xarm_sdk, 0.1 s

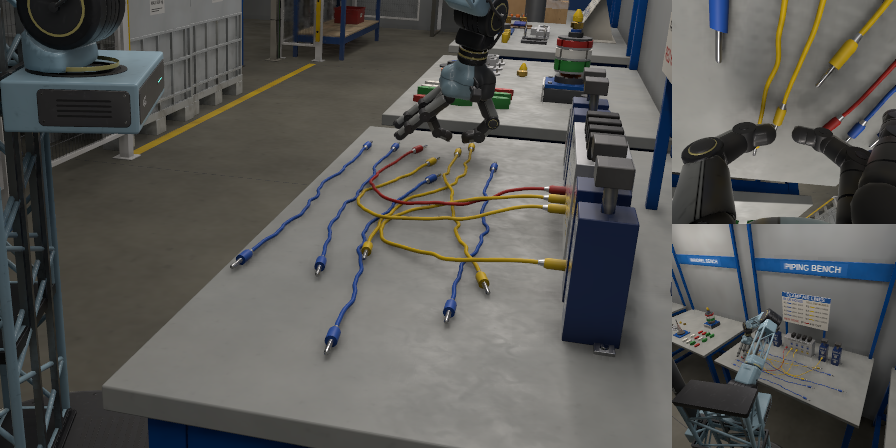R 776 309 876, -5 19 -98, -100 7 7, 18, tips 0 -22 158, 30 124 157, 0 20 160, -30 124 158. Base. Camera 368 -1426 1293, 9 94 -33, 100 -8 4
arm.set_servo_cartesian([775.5, 308.7, 875.6, 176.1, 10.9, -94.9])
arm.set_gripper_position(103)
arm.move_thumb(0.0, -21.9, 157.9)
arm.move_index(30.3, 124.2, 157.3)
arm.move_middle(0.0, 19.9, 160.3)
arm.move_ring(-30.3, 123.7, 158.0)
base.move(0.0, 0.0, 0.0)

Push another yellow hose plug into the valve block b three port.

arm.set_servo_cartesian([777.0, 306.1, 869.4, 176.5, 11.2, -94.8])
arm.set_gripper_position(101)
arm.move_thumb(0.0, -22.5, 157.9)
arm.move_index(30.3, 124.5, 157.0)
arm.move_middle(0.0, 20.3, 160.4)
arm.move_ring(-30.3, 125.2, 157.2)
